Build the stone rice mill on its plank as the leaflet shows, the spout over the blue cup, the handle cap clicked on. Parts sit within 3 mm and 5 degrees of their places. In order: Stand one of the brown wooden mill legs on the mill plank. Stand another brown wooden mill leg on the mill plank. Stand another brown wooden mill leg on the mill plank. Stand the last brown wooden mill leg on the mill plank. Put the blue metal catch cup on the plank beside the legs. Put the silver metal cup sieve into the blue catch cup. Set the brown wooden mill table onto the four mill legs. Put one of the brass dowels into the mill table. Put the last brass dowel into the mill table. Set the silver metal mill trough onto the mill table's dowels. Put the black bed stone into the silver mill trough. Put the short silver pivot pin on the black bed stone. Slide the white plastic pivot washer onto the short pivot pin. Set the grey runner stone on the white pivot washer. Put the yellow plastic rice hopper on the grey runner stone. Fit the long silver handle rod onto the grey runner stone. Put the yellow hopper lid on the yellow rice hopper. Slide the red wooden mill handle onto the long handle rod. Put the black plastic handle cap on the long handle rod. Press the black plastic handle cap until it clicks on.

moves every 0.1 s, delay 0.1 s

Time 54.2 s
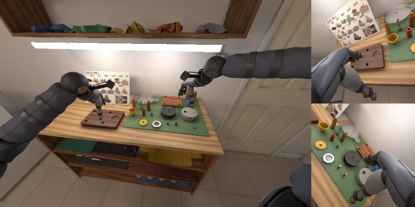C536 R543574366500600500471500596096t515488623i521606624m504606625r487607622l472604602e611510292 L434584357500600500529500404096t515512623i521394624m504394625r487393622l472396602e393571279 E483536

hold
R501500500
R503499500500501500500
R508498501501502500500
R513496501501503500500
R518495501501504500500
R522494501501505501500e510503488
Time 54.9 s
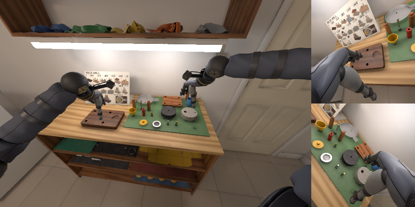C536 R547573367500600501474499597096t515488623i521606624m504606625r487607622l472604602e614512289 L434584357500600500529500404096t515512623i521394624m504394625r487393622l472396602e393571279 E483536

R527493501501506501500e512504485
R530493501502507501500e514508484
R532495500502508501500e516511484
R533497498501508501500e517514483
R534498497500508502500e517517483
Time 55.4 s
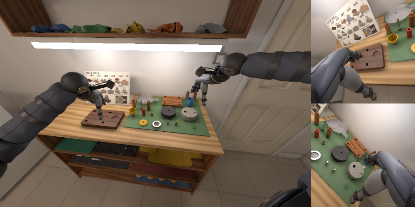C536 R562570367498600504487496599096t515488623i521606624m504606625r487607622l472604602e622517280 L434584357500600500529500404096t515512623i521394624m504394625r487393622l472396602e393571279 E483536

R533501496500508503500e517520483
R530503495500508504500e517524485
R526507494499507504500e515526488
R522510495498505504500e513527491
R516512496498504504500e511529495
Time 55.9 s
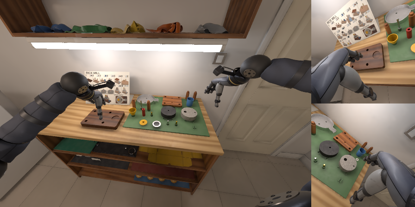C536 R578572365491600504501496600096t515488623i521606624m504606625r487607622l472604602e631530273 L434583357500600500529500404096t515512623i521394624m504394625r487393622l472396602e392571279 E483536

R510513496498503504500e510533498
R504514497497502505500e507532502
R497514498497500504500e504532507
R491514500497498503500e502532511
R484512501498497503500e499531516
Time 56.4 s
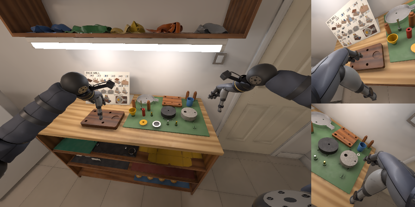C536 R580579363482598500504501600096t515488623i521606624m504606625r487607622l472604602e634548275 L434584357500600500529500404096t515512623i521394624m504394625r487393622l472396602e392571279 E483536

R479510502498496502500e496527519
R475507503498494501500e493524522
R473504504499493500500e491518524 Le500498500
R471501503500493499500e490514525
R470497503500493498500e489510525
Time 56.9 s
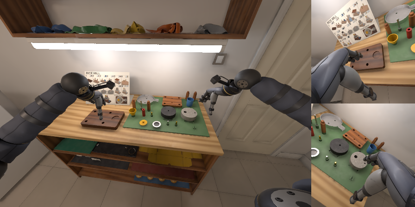C536 R566584365481598495493504600096t515488623i521606624m504606625r487607622l472604602e630559286 L434584357500600500529500404096t515512623i521394624m504394625r487393622l472396602e392571279 E483536

R471496503500492497500e487506525
R472494503501492496500e487500524
R473493501502493495500e487497522
R476490501503494495500e487497520
R478490501503494495500e488495518
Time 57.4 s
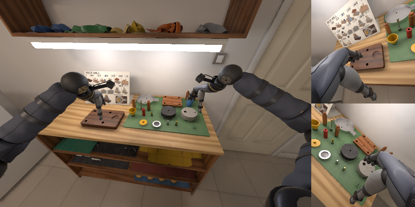C536 R552580366489599495480502598096t515488623i521606624m504606625r487607622l472604602e623559299 L434584357500600500529500404096t515512623i521394624m504394625r487393622l472396602e393571279 E483536

R481491500502495495500e489493516
R484491500502496495500e490493514
R487492500502497496500e492493512
R490493500502497497500e492495508
R492495499502497497500e494495505
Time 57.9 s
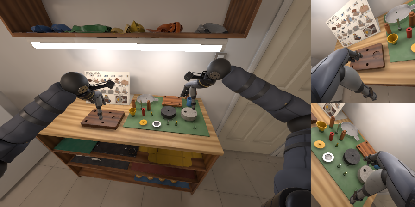C536 R545576367497600498473501596096t515488623i521606624m504606625r487607622l472604602e618556305 L434584357500600500529500404096t515512623i521394624m504394625r487393622l472396602e393571279 E483536

R495496499e497495503
hold
R499499500
hold
hold
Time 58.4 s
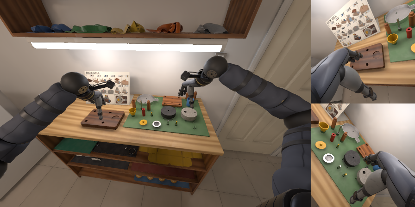C536 R543574366499600500471500596096t515488623i521606624m504606625r487607622l472604602e617555307 L434584357500600500529500404096t515512623i521394624m504394625r487393622l472396602e393571279 E483536

L499500498
L492500488500498500500
R500500500500500499500 L484500476500497500500
L477500466500496500500
L473500460500495500500
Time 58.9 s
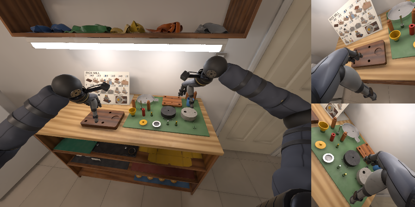C536 R543575367500600500471501596096t515488623i521606624m504606625r487607622l472604602e616555307 L427584346500600501534501406096t515512623i521394624m504394625r487393622l472396602e386572272 E483536

L471500456500494500500
L470500454499493500500
L470500454499494500500
L470500454499494500500
L469500454499494500500e478492449
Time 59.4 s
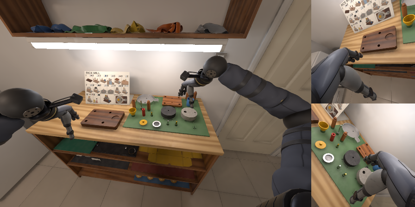C536 R543575367500600500471500596096t515488623i521606624m504606625r487607622l472604602e616555307 L411584322500600501544501410096t515512623i521394624m504394625r487393622l472396602e373573250 E483536

L469500454499494500500
L470500454499494499500
L470500454500494499500
L470500454500493500500
L470500454499493500500
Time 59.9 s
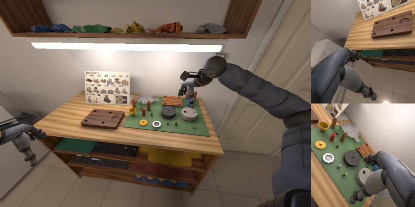C536 R543575367500600500471500596096t515488623i521606624m504606625r487607622l472604602e617555307 L394584297500600501555501416096t515512623i521394624m504394625r487393622l472396602e365564216 E483536

L470500454499494500500
L470500455500494500500e523446419
L470500454500494500500e535447426
L469500454500493500500e541457435
L469501454500493500500e543469445
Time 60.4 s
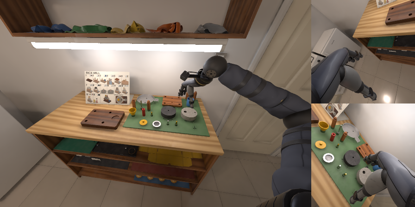C536 R543574367500600500471500596096t515488623i521606624m504606625r487607622l472604602e616555307 L380584276500600500563500422096t515512623i521394624m504394625r487393622l472396602e379538177 E483536

L470502455500494500500
L471508457500494500500
L474515462500494500500
L482519474500496500500
L491519487499497500500
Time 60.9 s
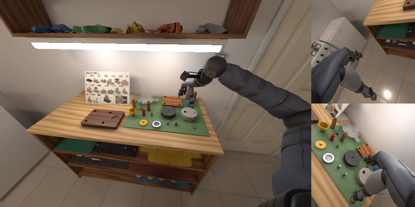C536 R543575367500600500471500596096t515488623i521606624m504606625r487607622l472604602e616555307 L366590255500600501570500429096t515512623i521394624m504394625r487393622l472396602e397532158 E483536

L497512496
L499505500
hold
hold
B500500501
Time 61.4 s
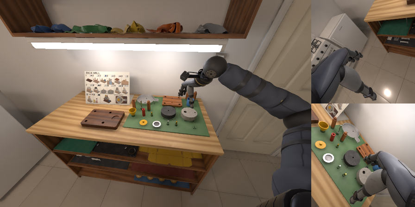C536 R543575367500600500471500596096t515488623i521606624m504606625r487607622l472604602e616555307 L365593254500600500571500430096t515512623i521394624m504394625r487393622l472396602e397532158 E483536

B500500511
B500500528
R498500500 L499500499 B500500542
L499500498 B500500544
B500500534
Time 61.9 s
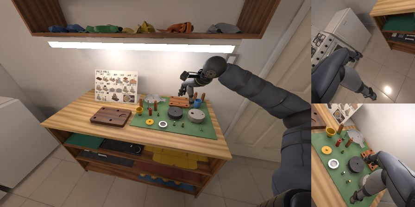C536 R543575367500600500471500596096t515488623i521606624m504606625r487607622l472604602e616555307 L365593254500600500571500430096t515512623i521394624m504394625r487393622l472396602e397532158 E483536

B501500515
R503500500 L502499501 B509500502
L502499502 B522500498
B536500499
B548500500
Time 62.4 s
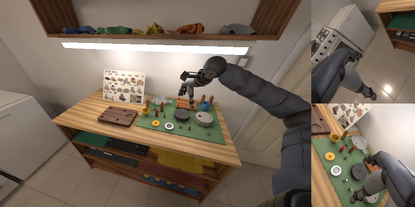C536 R543574367500600500471500596096t515488623i521606624m504606625r487607622l472604602e616555308 L365593254500600500571500430096t515512623i521394624m504394625r487393622l472396602e396532160 E483536

B556500500
B560500500
B560500500
B556500500
B549500500
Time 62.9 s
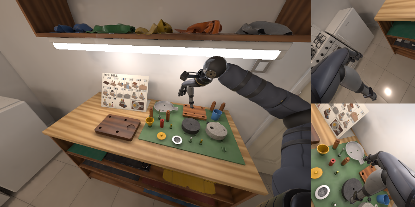C536 R543575366500600499471501596096t515488623i521606624m504606625r487607622l472604602e616555306 L365593254500600500571500430096t515512623i521394624m504394625r487393622l472396602e397532158 E483536

B538500500
B524500500
B509500501
B501500512
B499500530
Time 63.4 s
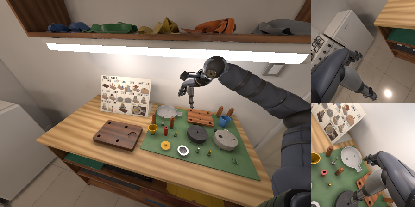C536 R543575367500600500471500596096t515488623i521606624m504606625r487607622l472604602e617555306 L365593254500600500571500430096t515512623i521394624m504394625r487393622l472396602e396532160 E483536

R499499499 L499500498 B500500548
R496501502 L497502501 B500500557
B500500559
B500500552
B500500538
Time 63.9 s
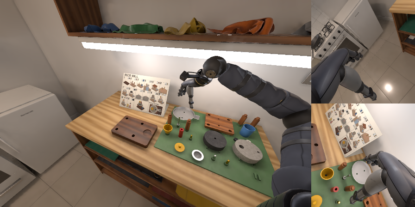C536 R542575366500600499471501596096t515488623i521606624m504606625r487607622l472604602e617555307 L365593254500600500571500430096t515512623i521394624m504394625r487393622l472396602e398532158 E483536

B500500519
R502501501
R502501502 L501500503
hold
hold
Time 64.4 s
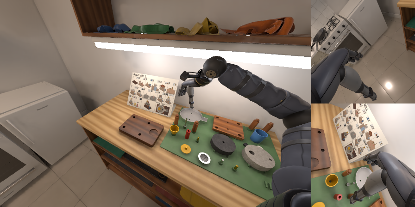C536 R543575367500600500471500596096t515488623i521606624m504606625r487607622l472604602e616555307 L365593254500600500571500430096t515512623i521394624m504394625r487393622l472396602e397532158 E483536

L500500499
hold
hold
hold
E487513
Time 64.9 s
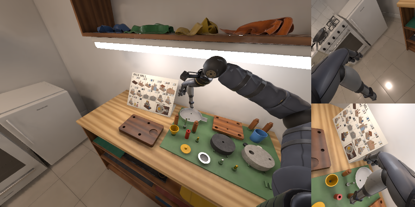C536 R543575367500600500471500596096t515488623i521606624m504606625r487607622l472604602e616555307 L365593254500600500571500430096t515512623i521394624m504394625r487393622l472396602e397532158 E483536

E463535
E441557
E434563
E450548
hold
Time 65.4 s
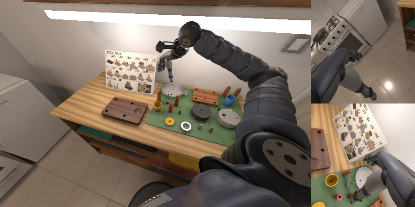C551 R505570375500600500447500585096t515488623i521606624m504606625r487607622l472604602e592550337 L364589220500600500587500451096t515512623i521394624m504394625r487393622l472396602e420527136 E468550

hold
hold
hold
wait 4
Ri501500500m501500500r500484501l500495502
Ri502500500r500456492l502471507
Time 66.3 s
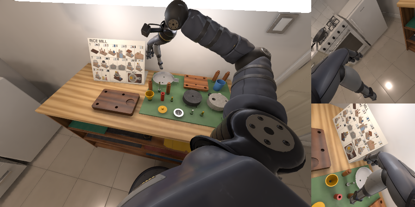C552 R502569376500600500445500584096t515488623i521606624m504606625r488603622l472603603e590550340 L364588217500600500588500453096t515512623i521394624m504394625r487393622l472396602e422527134 E466552

Ri502500500m502500500r502438465l506442491
Rr503453448l507442463
Rr502480458l505469455
Rr501497481l501493468
Rl500500490
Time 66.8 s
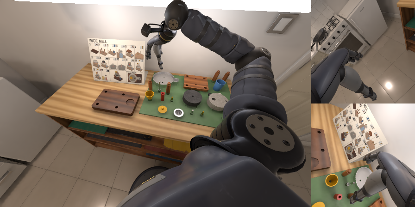C552 R502569376500600500445500584096t515488623i523606624m506606625r490540571l479538567e590550340 L364588217500600500588500453096t515512623i521394624m504394625r487393622l472396602e422527134 E466552

R501500500t500502501i500496501m500498500r500501496l500500495
R511502502500501500500t500511501i500486501m500489500
R524505505t500511501i501486501m500488500l500501498
R536507507500502500500t500513500i501489500m500488500
R544509509500503500500t500512500i500489500m500488500
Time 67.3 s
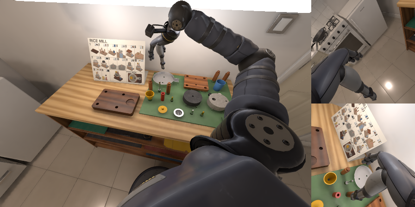C552 R509571377500600500446500584080t515498624i524591626m506595625r490540566l478539560e597550335 L364588217500600500588500453096t515512623i521394624m504394625r487393622l472396602e422527134 E466552

R549510510500503500500t500513500i500489500m500488500
R551511511500503500500t500514500i500489500m500488500
R551511511500503500500t500511500i500495500m500488500
R552510511500503500500t500503500i500495500m500495500
R552511511500503500500t500502500m500496500
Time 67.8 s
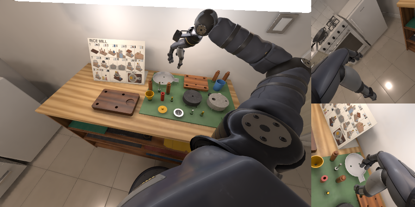C552 R535576382500600500451500587045t515517624i524578626m506577625r490540566l478539560e614550317 L364588217500600500588500453096t515512623i521394624m504394625r487393622l472396602e422527134 E466552

R552511510500504500500
R552511510500504500500t500511499i499494499m500494499r500500498l501500498
R551510511500503500500t500501500i500498500m500499500r500499500l501500500e514498475
R551510511500503500500t500499500i500501500r500500501e511500478
R551511511500503500500r500500501l500500501
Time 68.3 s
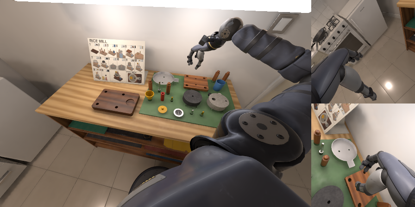C552 R563582388500600500456500590036t515522624i523572625m506573625r490540566l479539559e622548303 L364588217500600500588500453096t515512623i521394624m504394625r487393622l472396602e422527134 E466552

R552512511500503500500
R552511511500504500500
R552510511500504499500
R551511511500503499500
R552511511500503500500
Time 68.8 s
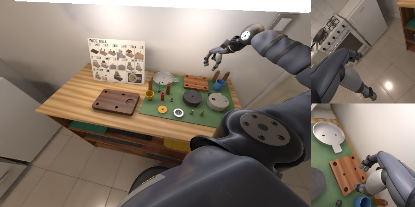C552 R591588394500600499462501592040t515519624i524575625m506574625r490540566l479539560e625546297 L364588217500600500588500453096t515512623i521394624m504394625r487393622l472396602e422527134 E466552

R552511511501503500500
R551510511501503500500e499505505
R551511511500504499500e497506509
R548516510500504499500e497507511
R543521509e495506512
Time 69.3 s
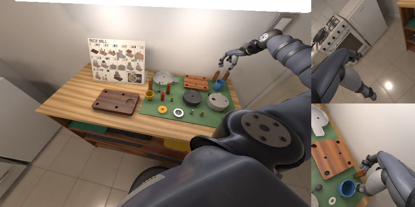C552 R618594400500600500468500595040t515519624i524575625m506574625r490540566l479539560e623549300 L364588217500600500588500453096t515512623i521394624m504394625r487393622l472396602e422526134 E466552

R530522507501502500500
R517521503
R507513501500501499500
hold
hold
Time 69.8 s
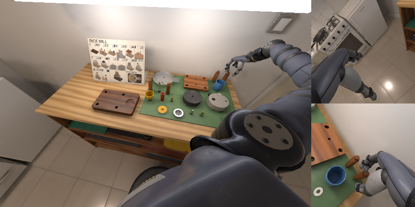C552 R630604402500600500470500595040t515519624i524575625m506574625r490540566l479539560e622550303 L364588217500600500588500453096t515512623i521394624m504394625r487393622l472396602e422527134 E466552

hold
R500500501500505500500
R501500503500510500500
R502500504500514500500
R503500505500517500500
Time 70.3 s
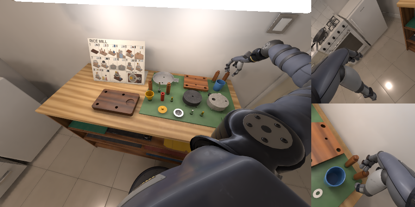C552 R630604403500600500479500598040t515519624i524575625m506574625r490540566l479539560e622550302 L364588217500600500588500453096t515512623i521394624m504394625r487393622l472396602e422527134 E466552

R503500506501518500500
R503501506501519500500
R503501505500519500500
R502500506500519500500
R502500506500519500500
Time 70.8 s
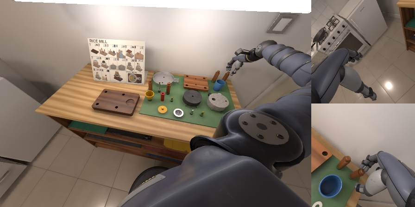C552 R632604406500600500513500599040t515519624i524575625m506574625r490540566l479539560e622548303 L364588217500600500588500453096t515512623i521394624m504394625r487393622l472396602e422527134 E466552

R502500506500519500500
R503501506500519500500
R503501506500519500500
R503501505500518500500
R502500505500518500500
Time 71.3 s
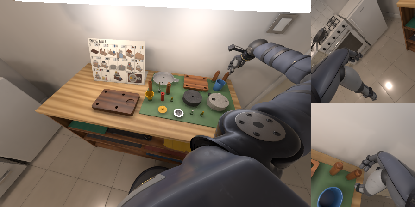C552 R633605409500600500547500588040t515519624i524575625m506574625r490540566l479539560e620548307 L364589217500600500588500453096t515512623i521394624m504394625r487393622l472396602e422527134 E466552

R503501505500519500500
R502502506500519500500
R503503506500519500500
R502503505500518500500
R501504503500517499500
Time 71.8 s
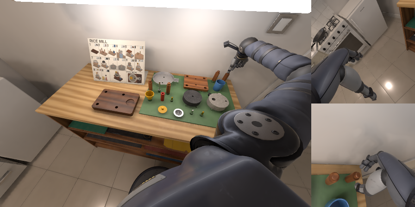C552 R635606412499600500574500567040t515519624i524575625m506574625r490540566l479539560e616550314 L364589217500600500588500453096t515512623i521394624m504394625r487393622l472396602e422527134 E466552

R501505502500515499500
R500511501500509500500
R500516500
R500519500
R500518500
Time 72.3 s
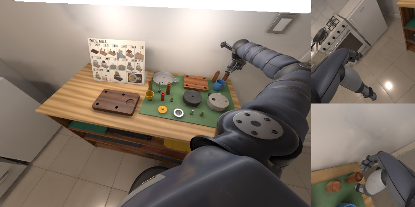C552 R635611412500600501585500553040t515519624i524575625m506574625r490540566l479539560e613552318 L364589217500600500588500453096t515512623i521394624m504394625r487393622l472396602e422527134 E466552

R500516500
R500514500
R499508500
R500503499
hold
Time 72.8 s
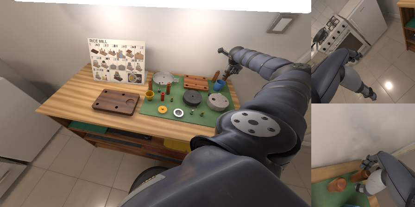C552 R635618412500600501585500553040t515519624i524575625m506574625r490540566l479539560e612553319 L364589217500600500588500453096t515512623i521394624m504394625r487393622l472396602e422527134 E466552

hold
Rt500505500i500495500m500496500
Rt500512500i500488500m500488500
Rt500512500i500488500m500488500
Rt500511500i500489500m500489500
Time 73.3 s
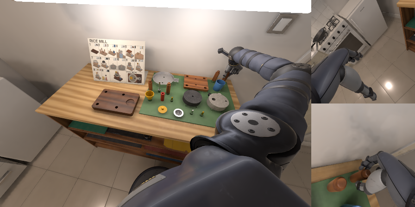C552 R635618412500600501585500553023t515527625i524565626m506565626r490540566l479539560e612553319 L364589217500600500588500453096t515512623i521394624m504394625r487393622l472396602e422527134 E466552

Rt500500499i500499499m500499499
Rt501511497i499495498m500495497r500500498l500500499
Rt502523492i498491496m500491495r500500497l500500497
Rt503529489i498487495m500487494r500500497l501500497
Rr500500497
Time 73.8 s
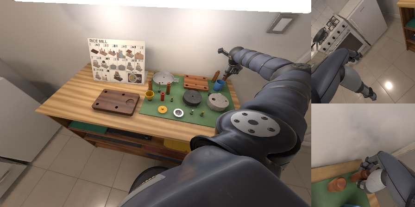C552 R635618412500600501585500553020t515529624i524563625m506564625r490540564l479539557e612553319 L364588217500600500588500453096t515512623i521394624m504394625r487393622l472396602e422527134 E466552

Ri498486496m499485494r500500497l501501497
Rr500500497
Rr500500497l500500498
Rr500500497l500500498
R500498500
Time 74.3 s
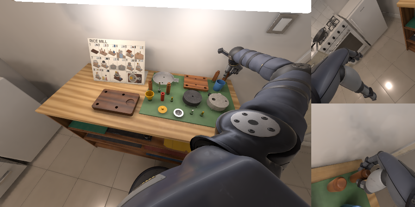C552 R635618412500600501585500553019t515529624i525563626m506564626r490540559l479540553e612553319 L364588217500600500588500453096t515512623i521394624m504394625r487393622l472396602e422527134 E466552

R500490500
R499479500i497486495r500501498l500501499
R496467499500498500500
R491459497500496500500
R482455493499495500500r499501499l500501499
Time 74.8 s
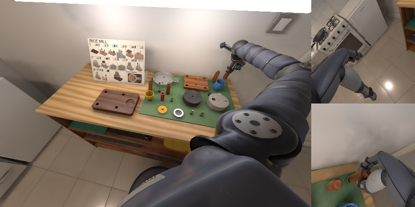C552 R633605412500600501583500556019t515529624i524563626m506564626r490541557l478541552e614551316 L364588217500600500589500453096t515512623i521394624m504394625r487393622l472396602e422527134 E466552

R472456490499493500500
R463462487500492500500
R456470485500492500500r500502499
R451478484500492500500e505500493
R448484484499491501500e502502497
